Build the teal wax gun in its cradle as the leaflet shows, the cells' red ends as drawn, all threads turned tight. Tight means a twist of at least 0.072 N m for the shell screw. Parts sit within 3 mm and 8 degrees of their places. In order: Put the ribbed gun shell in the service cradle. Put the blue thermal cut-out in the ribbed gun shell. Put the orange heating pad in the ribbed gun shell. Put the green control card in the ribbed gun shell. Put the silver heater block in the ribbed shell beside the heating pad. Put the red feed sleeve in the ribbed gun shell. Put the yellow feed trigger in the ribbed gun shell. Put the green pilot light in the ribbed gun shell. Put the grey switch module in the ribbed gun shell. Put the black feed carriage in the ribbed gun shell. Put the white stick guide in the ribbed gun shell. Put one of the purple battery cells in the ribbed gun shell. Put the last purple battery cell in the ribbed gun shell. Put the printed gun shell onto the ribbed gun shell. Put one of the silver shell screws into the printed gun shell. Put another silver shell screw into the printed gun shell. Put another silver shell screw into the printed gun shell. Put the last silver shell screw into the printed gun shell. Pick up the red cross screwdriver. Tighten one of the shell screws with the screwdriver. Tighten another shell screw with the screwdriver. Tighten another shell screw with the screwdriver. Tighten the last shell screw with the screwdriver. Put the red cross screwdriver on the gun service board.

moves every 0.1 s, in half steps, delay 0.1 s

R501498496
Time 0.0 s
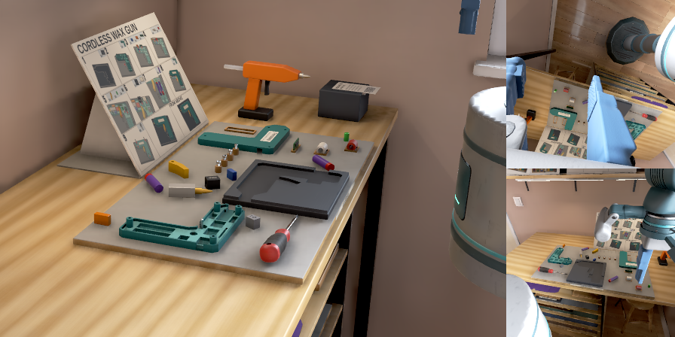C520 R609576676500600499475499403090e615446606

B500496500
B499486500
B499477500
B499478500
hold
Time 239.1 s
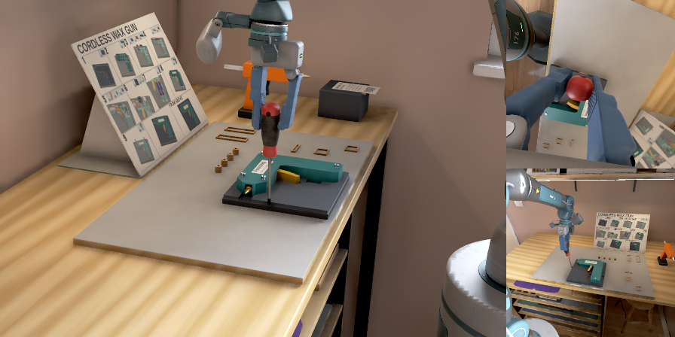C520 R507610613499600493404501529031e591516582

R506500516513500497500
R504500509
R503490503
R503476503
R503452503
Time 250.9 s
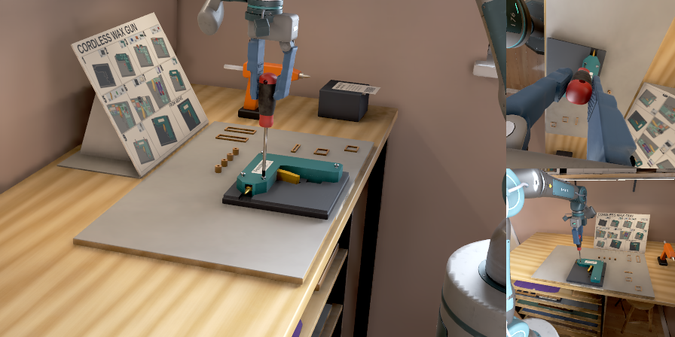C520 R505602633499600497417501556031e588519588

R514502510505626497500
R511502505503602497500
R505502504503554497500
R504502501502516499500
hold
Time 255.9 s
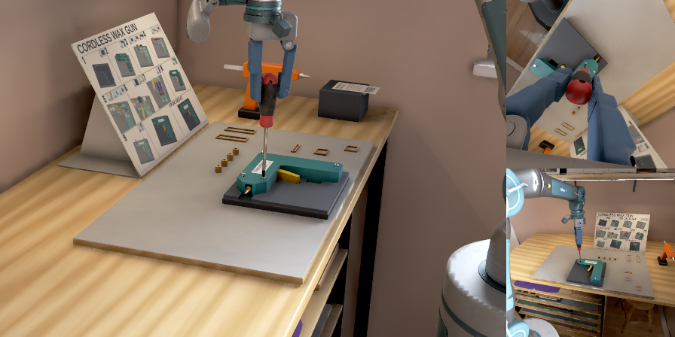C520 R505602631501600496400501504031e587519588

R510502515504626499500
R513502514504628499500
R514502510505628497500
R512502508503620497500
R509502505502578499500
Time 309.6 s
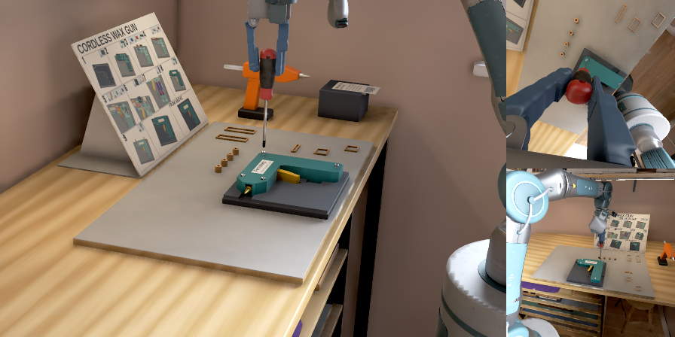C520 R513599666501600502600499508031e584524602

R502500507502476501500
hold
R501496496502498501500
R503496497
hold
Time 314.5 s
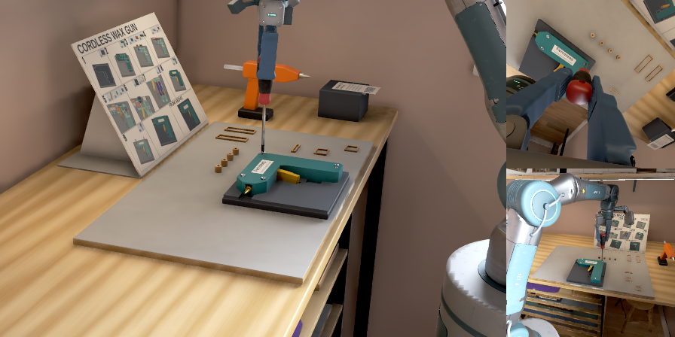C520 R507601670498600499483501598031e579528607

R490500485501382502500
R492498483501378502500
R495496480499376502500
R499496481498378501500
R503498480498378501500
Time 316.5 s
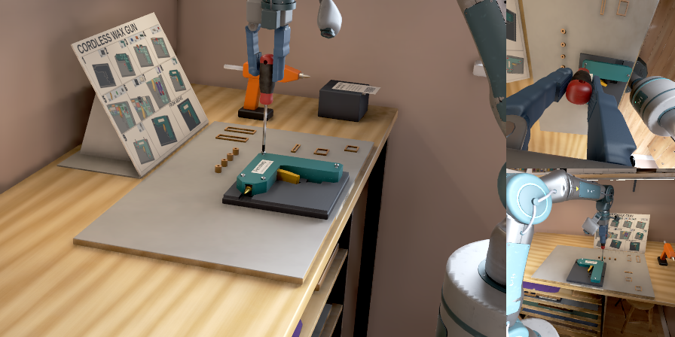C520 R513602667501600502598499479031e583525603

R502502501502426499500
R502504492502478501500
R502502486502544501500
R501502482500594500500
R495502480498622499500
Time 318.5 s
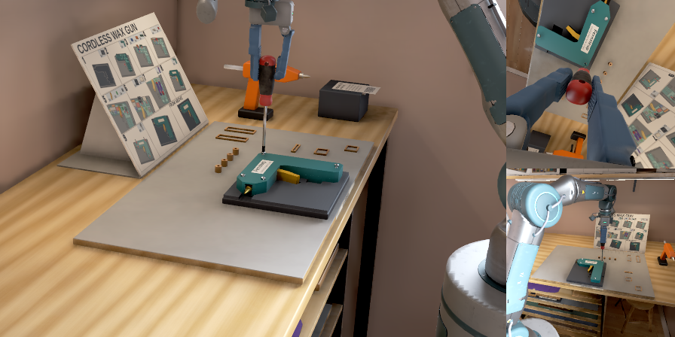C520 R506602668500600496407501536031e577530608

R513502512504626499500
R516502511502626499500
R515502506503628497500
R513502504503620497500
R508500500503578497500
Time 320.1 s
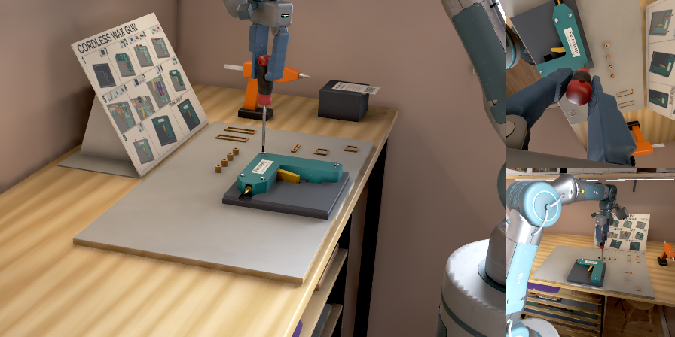C520 R506602668499600498421501562031e578529607

R503496480498376501500
R507496481498376501500
R509496482499376502500
R513496483500376500500
R514498485501376498500
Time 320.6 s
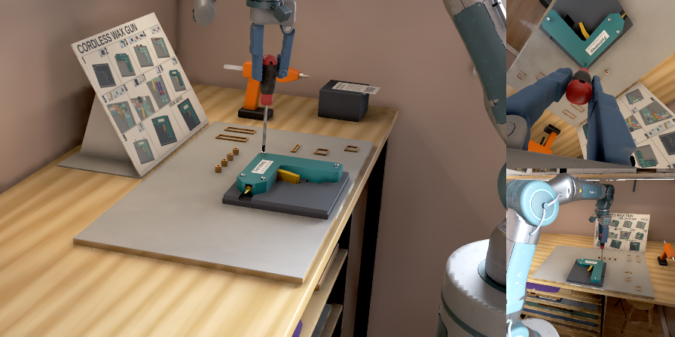C520 R506602664501600497409500459031e579527605

R517498490501378498500
R518498495498378499500
R519496497498376499500
R518496501501376498500
R518496503501376498500
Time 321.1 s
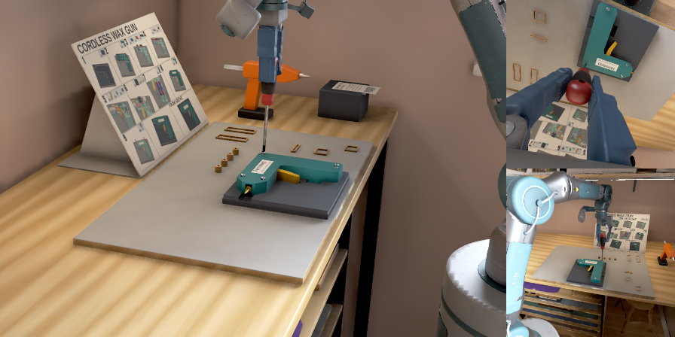C520 R510602663503600499494499400031e582525602

R516496509501378498500
R513498512500376500500
R509498513502376501500
R507498512502376499500
R503498511502378499500
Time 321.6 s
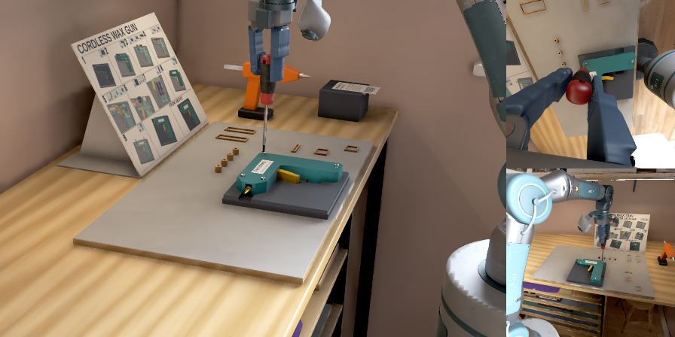C520 R513602666502600502586499449031e583524602

R502500509502386499500
R501502502502424501500
R502504494502476501500
R502502486501544498500
R499502481501594498500
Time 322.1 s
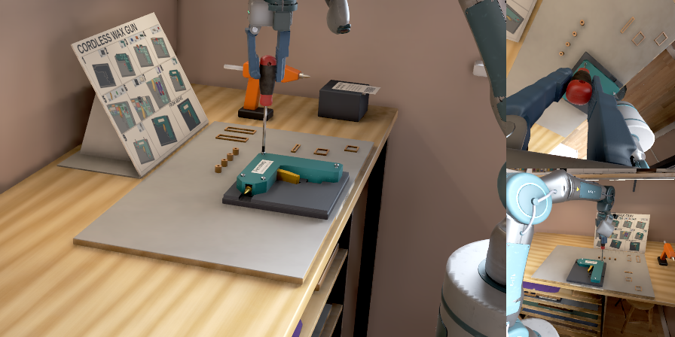C520 R513602667501600504600499500031e584524602

R497502481498622499500
R495502482498628501500
R492502483499628504500
R487502486499626502500
R484502489499626502500
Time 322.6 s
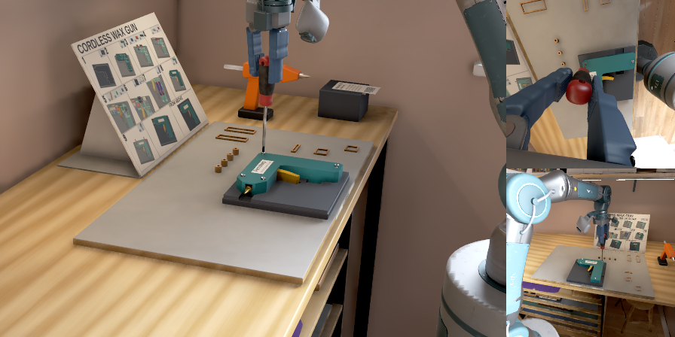C520 R511602663505600502548500412031e582525602

R483502495499628502500
R484502498501628504500
R485502502501628504500
R486502506503628503500
R487502509503628503500
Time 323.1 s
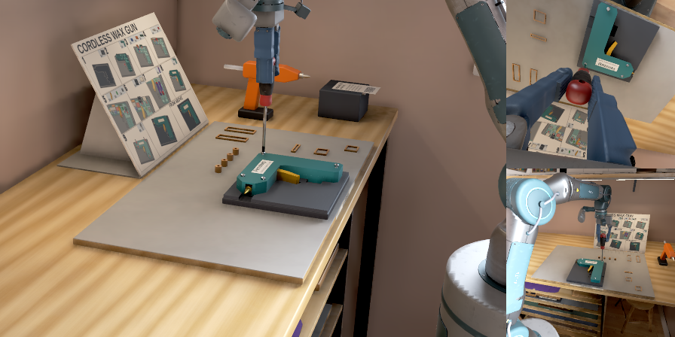C520 R508602663505600498452500412031e578528605

R490502512503628503500
R494500515503628503500
R498502516504628501500
R500502516504628499500
R506502516504628499500
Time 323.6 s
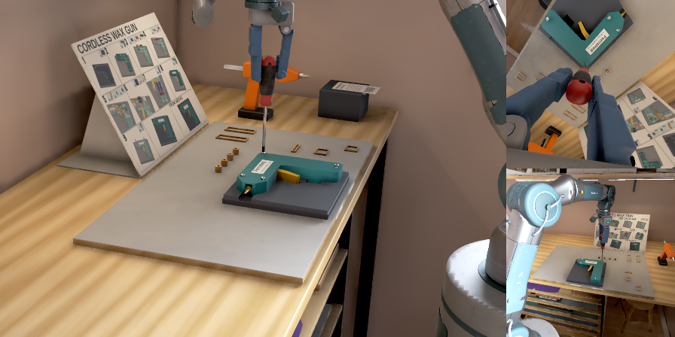C520 R505603667501600496400501504031e577530608

R510502515504628499500
R515500513504626499500
R516502511502626499500
R515502506503628497500
R513502504503620497500
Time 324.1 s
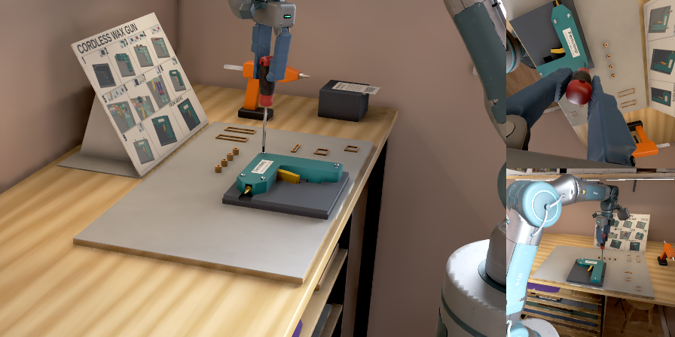C520 R508603670497600498458501591031e580528607

R508502500503578497500
R504502499501532498500
hold
hold
hold
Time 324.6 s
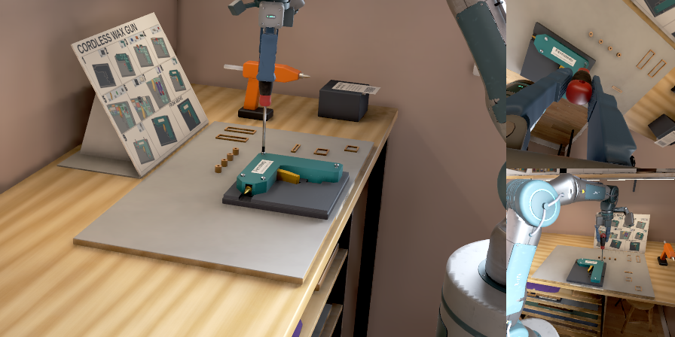C520 R509603671498600500502500600031e580528607

R499494498502494501500
R495490496502480501500
R490490493500440500500
R489496489500402500500
R490500485500380500500
R492498483499376502500
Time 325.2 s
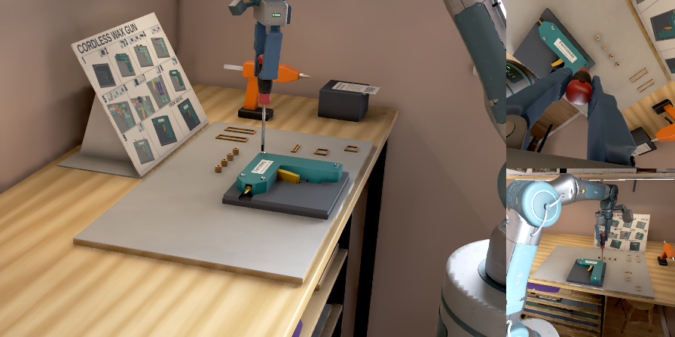C520 R507602670499600499455501589031e578529607

R495496480499376502500
R499496481499378502500
R503496480499378502500
R505496481498378501500
R509496482498376499500
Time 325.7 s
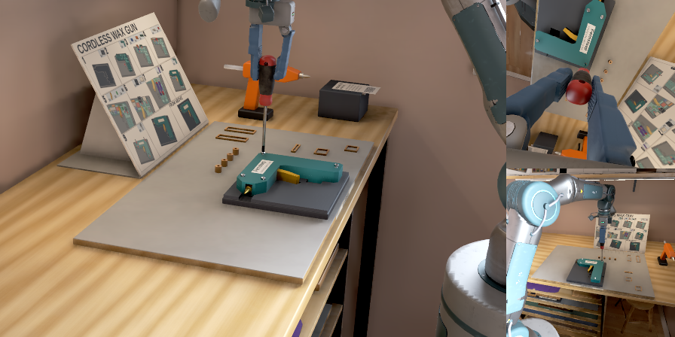C520 R506602666500600497400500501031e578528606

R513498483500376500500
R516498486500376500500
R518496488500376500500
R518496495499376498500
R519498499499378498500
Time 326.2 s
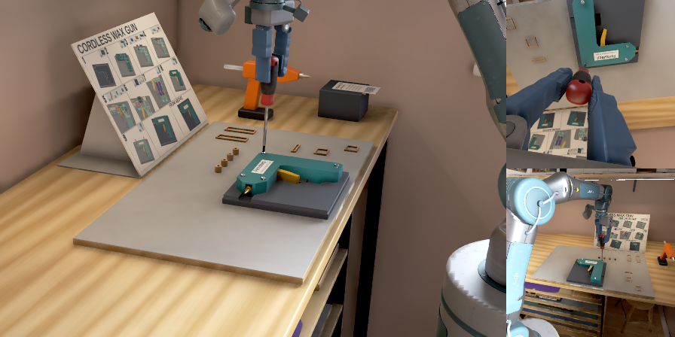C520 R509602663502600498453500412031e580526603

R518498503501378498500
R518496503501376498500
R517496507501376498500
R514498510501376498500
R509498513502376501500
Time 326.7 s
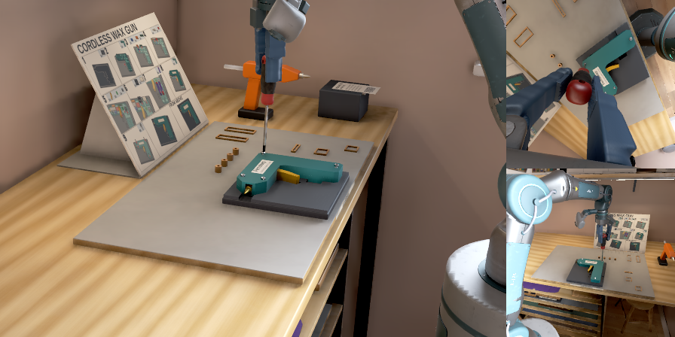C520 R513602665503600501565498424031e583525602

R506498514502376499500
R503498513502378499500
R502500509502386499500
R501502502502424499500
R504504495502476501500
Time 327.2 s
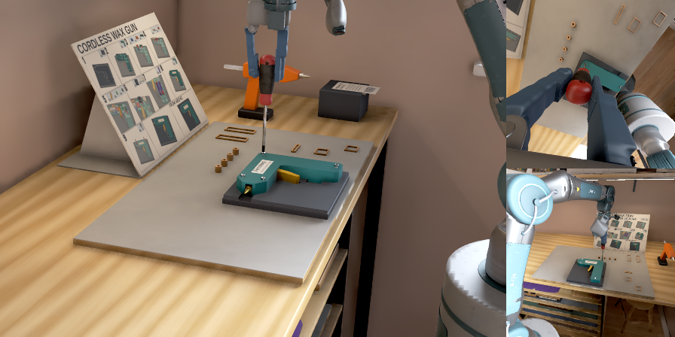C520 R513602668501600502600499506031e584524603

R502502486501544498500
R501502482501596498500
R496502478498622499500
R495502480499626502500
R490502483499626502500
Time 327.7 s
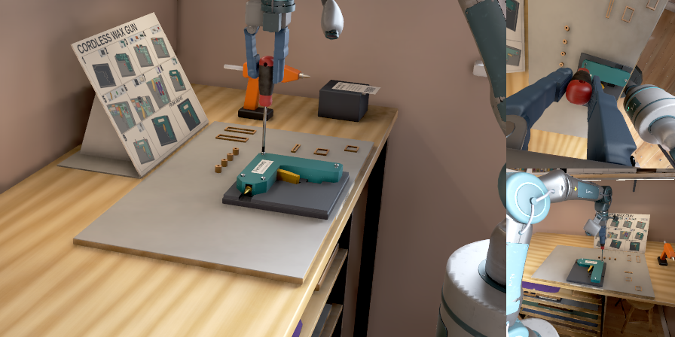C520 R513603664503600503581499441031e583524601

R487502486499628502500
R486502492499628504500
R485502496499628504500
R484502498501628504500
R483502502501628502500
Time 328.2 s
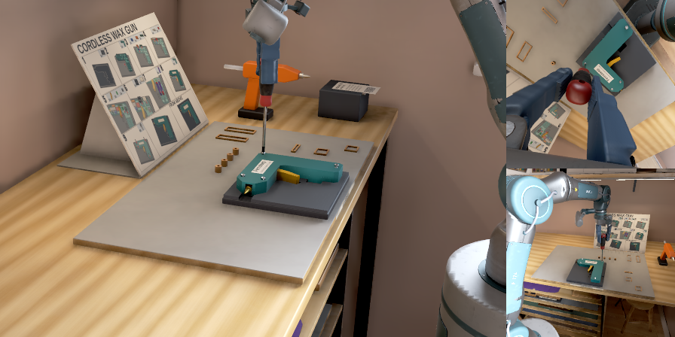C520 R509603663505600499494500400031e579527604

R486502506503628503500
R487502509503628503500
R490502512503628503500
R494502515504628501500
R497502518504628501500
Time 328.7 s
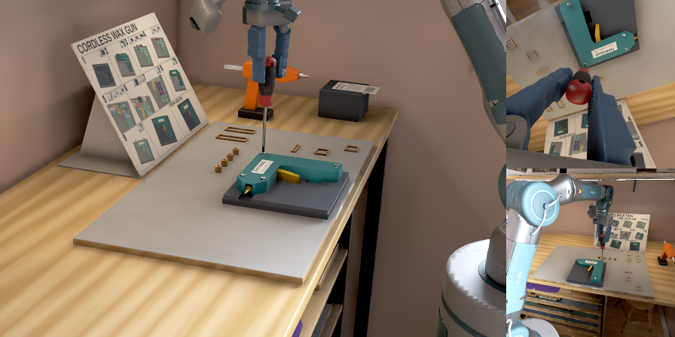C520 R506603665503600496408501460031e577529607

R502502517504628501500
R506502516504628499500
R510502515504628499500
R513502512504628499500
R516502511505626497500
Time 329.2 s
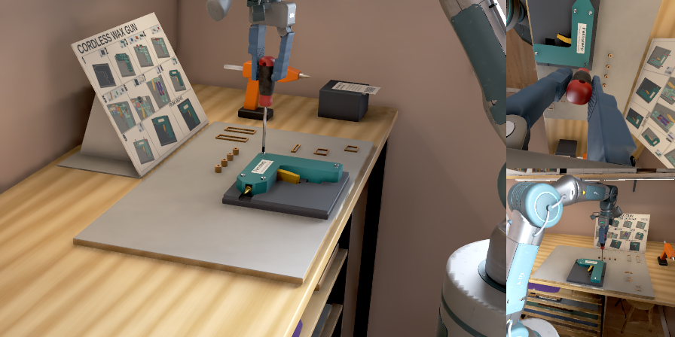C520 R506603669498600496424501564031e579529608

R515502506503626497500
R513502504501620496500
R510502501503580497500
R504502499502534499500
hold
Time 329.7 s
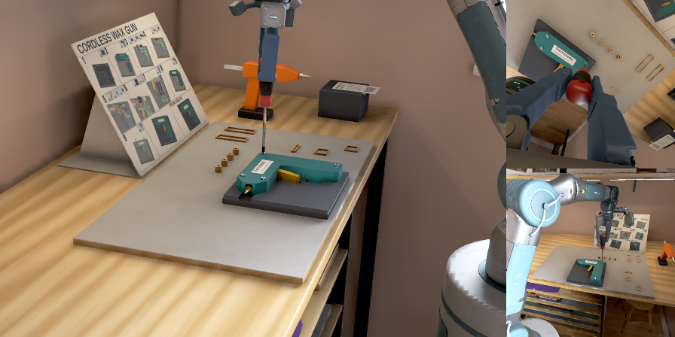C520 R509603671498600500502500600031e580528607

hold
R499496498502494499500
R495490496502478499500
R491490493500440500500
R489494489500404500500
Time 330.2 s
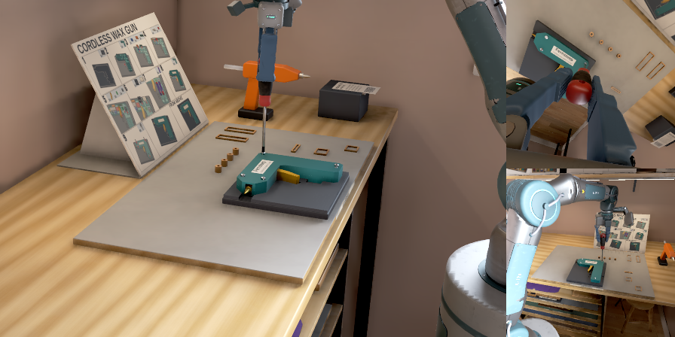C520 R507602670499600500483500599031e579528607

R490500485500382500500
R490498483499376502500
R497496482499376502500
R499496481498376501500
R503496480498376501500
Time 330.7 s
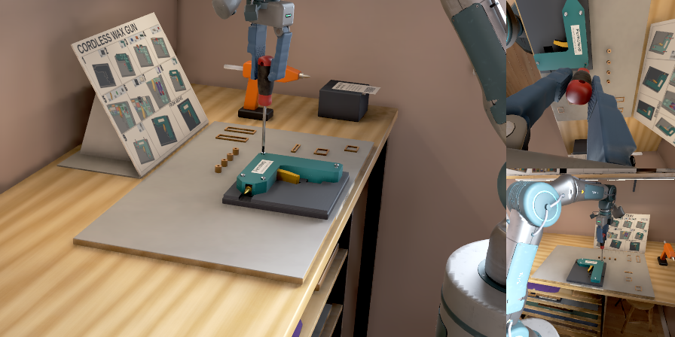C520 R505602667500600498410501543031e578529606

R505496481498378501500
R510496480500378500500
R513496483500376500500
R516498486500376500500
R517498490498376499500
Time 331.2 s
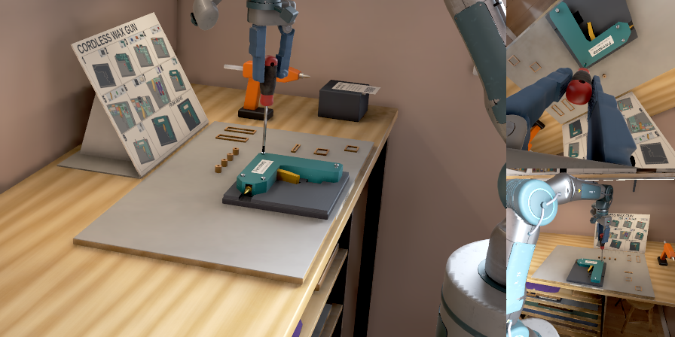C520 R507602663502600498420500440031e579527604

R518498495499376498500
R519496497499378498500
R518498501501378498500
R520496503500376500500
R516496509501376498500
